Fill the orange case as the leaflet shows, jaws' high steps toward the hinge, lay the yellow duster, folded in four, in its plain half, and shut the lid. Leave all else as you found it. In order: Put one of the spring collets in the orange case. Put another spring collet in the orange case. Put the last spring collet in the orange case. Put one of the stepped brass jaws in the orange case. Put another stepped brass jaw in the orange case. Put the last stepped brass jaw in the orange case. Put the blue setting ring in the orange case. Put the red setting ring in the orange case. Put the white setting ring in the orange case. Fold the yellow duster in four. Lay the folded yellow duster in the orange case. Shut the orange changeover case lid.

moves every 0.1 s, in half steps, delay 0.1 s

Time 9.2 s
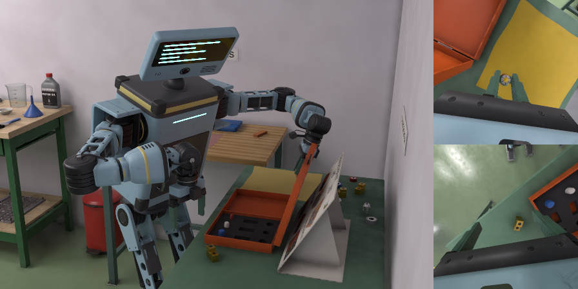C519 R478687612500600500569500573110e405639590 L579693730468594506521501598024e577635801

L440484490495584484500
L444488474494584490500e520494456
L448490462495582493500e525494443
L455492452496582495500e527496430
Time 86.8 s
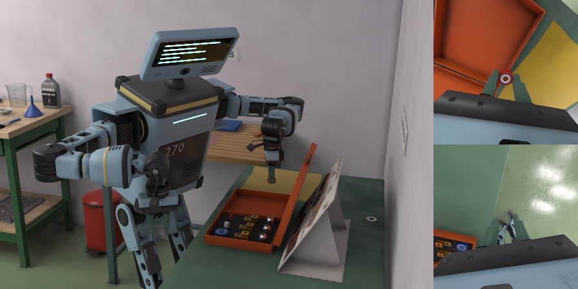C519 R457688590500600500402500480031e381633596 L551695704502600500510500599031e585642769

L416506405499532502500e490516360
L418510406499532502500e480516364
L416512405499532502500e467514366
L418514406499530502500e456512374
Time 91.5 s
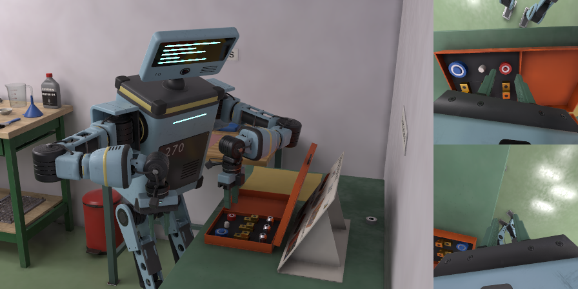C519 R457688590500600500402500480031e381632596 L514699663501600500554500584041e570648718

L500500500
B500500499
B497498489
B492496473
B487494456
B484492445
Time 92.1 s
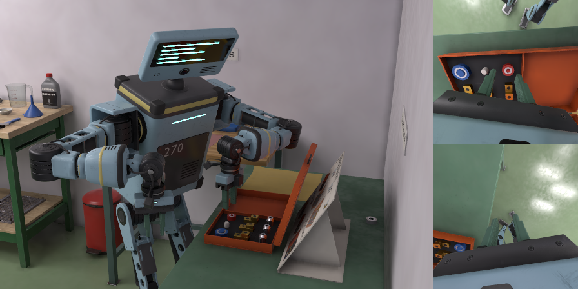C519 R448688590500600500401500485031e368632603 L509699661500600500559500581041e566648710

B484492444
B486493451
B490495466
B496498484
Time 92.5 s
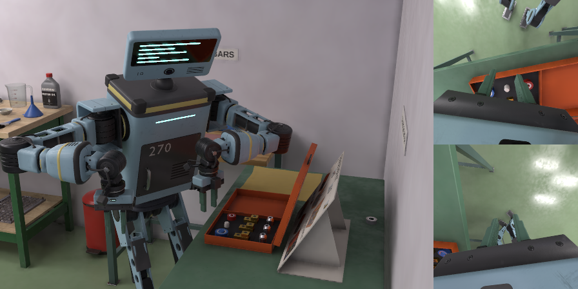C519 R419687595501600499400501501031e345632619 L491699655501600500571500571041e556648696

hold
hold
hold
hold
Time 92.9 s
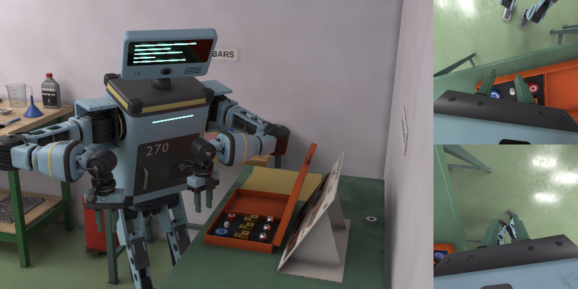C519 R418688596500600500400500503031e345632619 L490699655501600500572500570041e556648695

hold
hold
hold
L525498526504486505500
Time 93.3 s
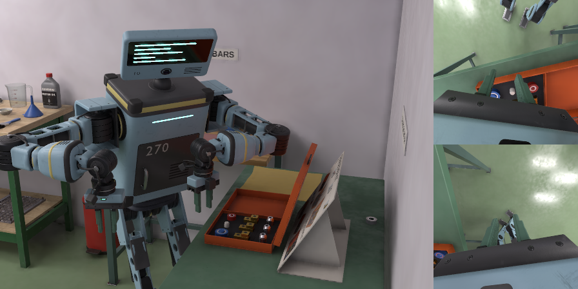C519 R418687596500600500400500503031e344632619 L490699655501600500572500570041e556648695

L550494557507470508500
L572492579510456512500
L583492592510448516500
L588492596511444519500
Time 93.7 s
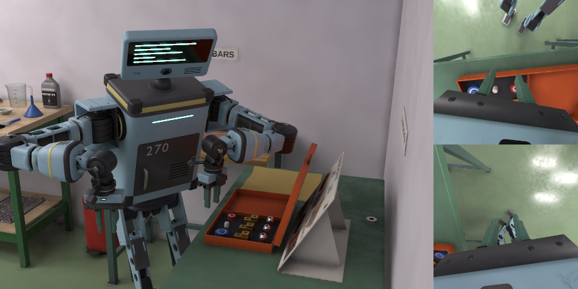C519 R418687596501600500400501503031e344632619 L501698668493600504552500585041e571650714

L588492596509444518503e569492663
L589492595506444519500e554480680
L589492590505444521504e532478692
L590494588503444521500e504484699
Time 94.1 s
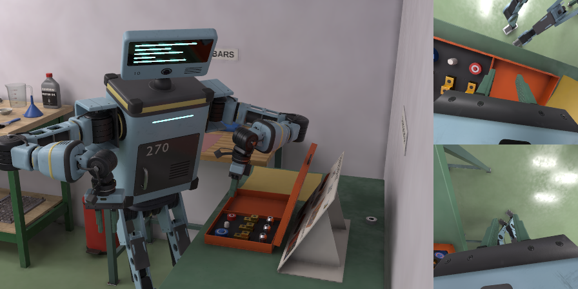C519 R418688596501600500400501503031e344633619 L521696688476597502512501599046e583647753

L593494586499444520500e479478700
L595494582498446517500e462450685
L598496577498446517503
L605496567494444517500
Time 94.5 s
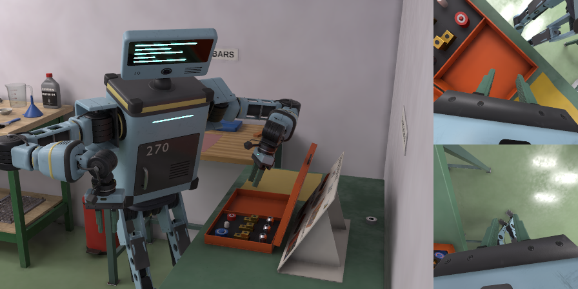C519 R418688596500600500400500503031e344632619 L542695707464592489470500595049e575636793

L613498560492442516500
L623500545490444515500
L630502526488446514500
L632506500486450513500
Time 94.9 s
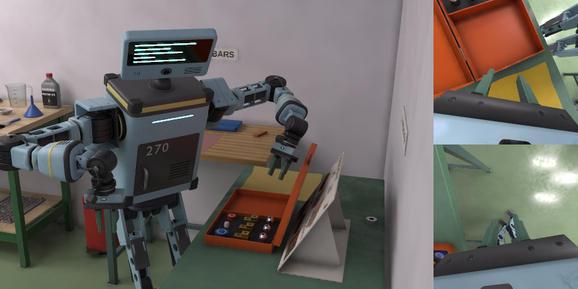C519 R417687596501600500400501503031e344632619 L567694718462586466434500575049e565622807

L632510475486456511500
L629512449487460509500
L622514432490464506500
L614514421491466504500
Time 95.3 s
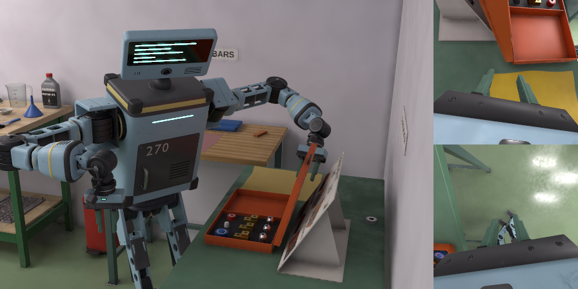C519 R418687596500600500400500503031e344632619 L596697712469579447413499549049e571630800

L611514415492468503500
L607516409492468503500
L603518404493470501500e531558404
L601520403493470501500e526548392
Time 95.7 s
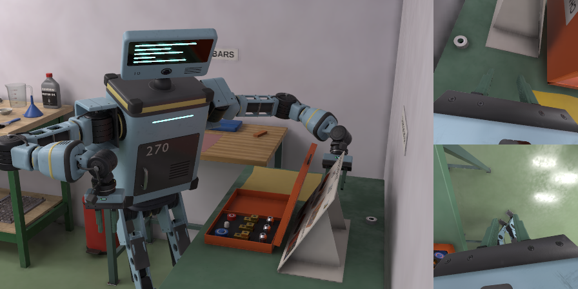C519 R418687596500600500400500503031e344633619 L620700694481574436404499527049e579644782

L599518402492472498500
L582518418494476499500
L561516437496482500500
L535508462498490499500
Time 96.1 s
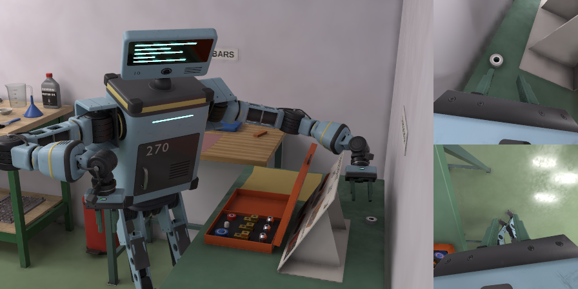C519 R418688596500600500400500503031e344632619 L639704676494571430400499508049e581652758

L509502482
hold
hold
hold
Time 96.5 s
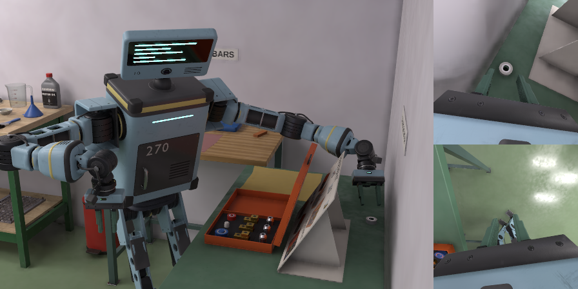C519 R418687596500600500400500503031e344632619 L642705673496571429400500506049e581652755

hold
hold
L496518478500498500500
L494538459
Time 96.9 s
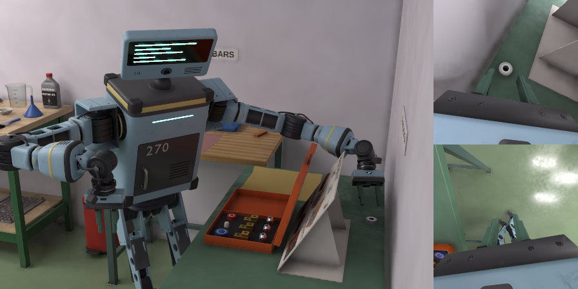C519 R418687596500600500400500503031e344632619 L642705672496571429400500505049e581653753

L494546450
L499540457
L499524475
hold
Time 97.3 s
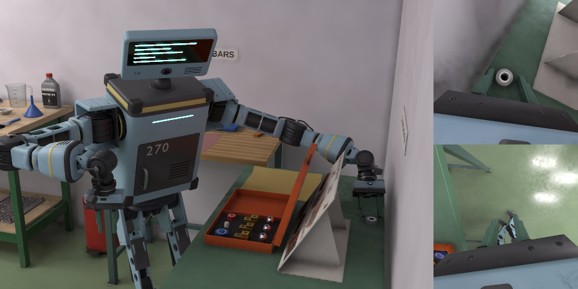C519 R418688596500600500400500503031e344632619 L641714663496571429400499505049e579657741

hold
hold
L500502500500500500480
hold
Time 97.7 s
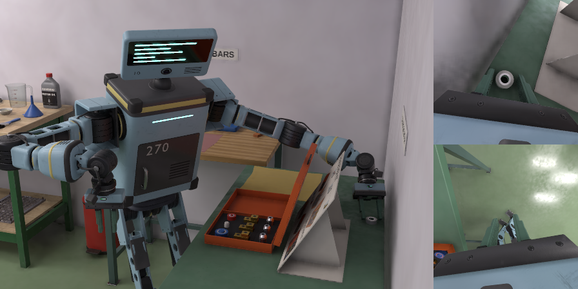C519 R418687596500600500400500503031e344632619 L641714663496571429400500505049e579657741

L498500499
hold
hold
hold
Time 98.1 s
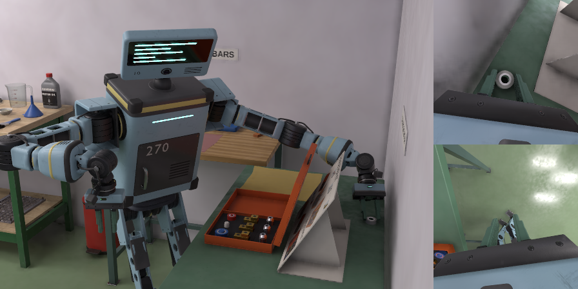C519 R418687596500600500400500503031e344632619 L641714663496571429400500505037e579657741

L496476525
L487456552501502498500
L470454568503506499500
L450464567504510500500e505464608
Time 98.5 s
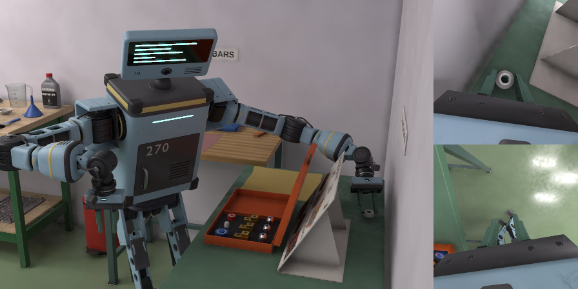C519 R418687596500600500400501503031e344632619 L638708671496572430400501506037e581654758

L438468569506512501500
L423466580506514501500
L411464591509516500500
L403466597509518500500
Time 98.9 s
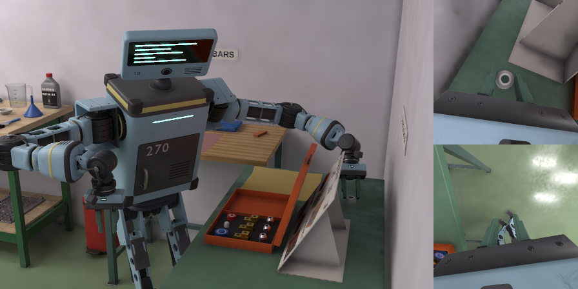C519 R418687596500600500400500503031e344632619 L622700689490575435401501516037e579643783

L400470595509518500500
L397474591509518500500
L392478584510520498500
L383482571510520498500e451440565
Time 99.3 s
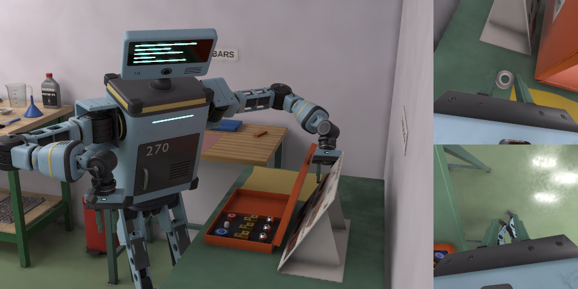C519 R418687596500600500400500503031e344632619 L600695708484580442404501528037e569627803

L376484554507520499500e452450554
L370486526504522500500e464460535
L365492496501524503500
L372496464498526504500
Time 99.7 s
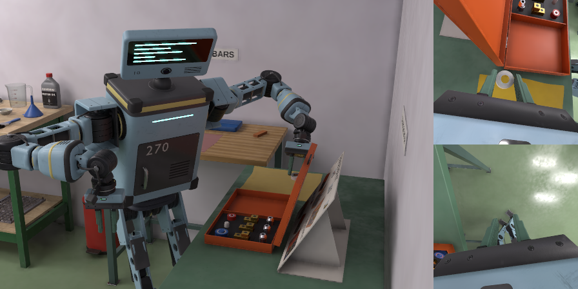C519 R417688596500600500400500503031e344632619 L572692714475582448410501543037e561618811

L381500439496526503500
L390504421494526504500
L400504411493526505500
L408508404493528505500
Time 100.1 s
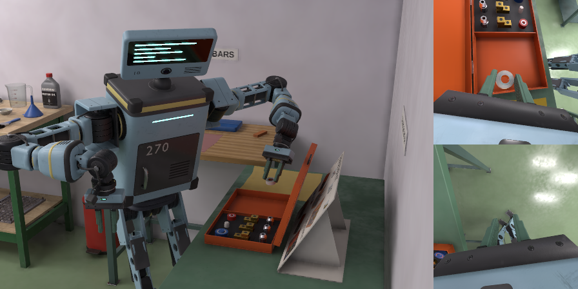C519 R418687596500600500400500503031e344632619 L548692698463579451420500560037e571629800

L413510397493528505500
L417510395495526506500e540600372
L419508394495526504500
L422510393495528504500
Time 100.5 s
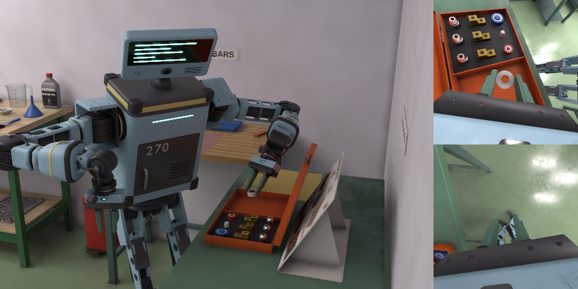C519 R418688596500600500400500503031e344633619 L529695675450575457434500575037e580651773

L422512393495526506500
L424514394495526506500
L428518403495524504500e473542372
L448530431496516503500
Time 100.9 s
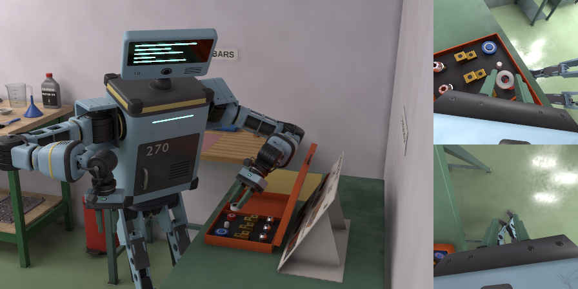C519 R418687596500600500400500503031e344632619 L513698653439572466451500587037e576664743

L472536459496508503500
L490526484
hold
L500500500500500500500
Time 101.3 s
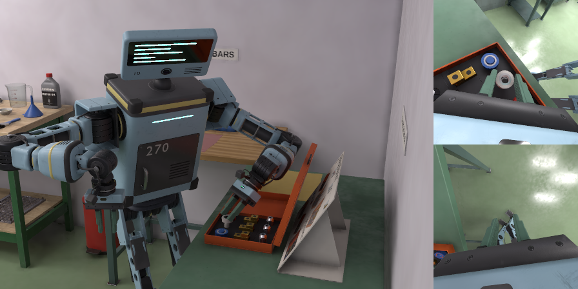C519 R418687596500600500400500503031e344632619 L509703647437571467454501589037e573668737

hold
hold
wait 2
L500502500
L497506501
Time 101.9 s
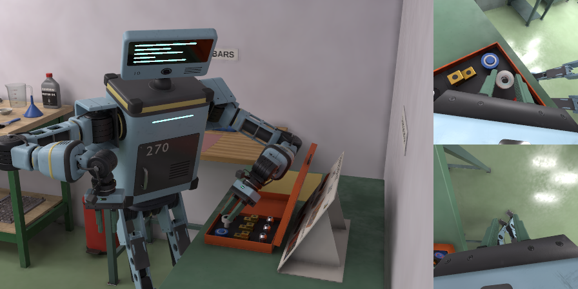C519 R418687596500600500400500503031e344632619 L508703647437571467454500589037e573668737

L496508500
L497510501
L500510500
L500510500
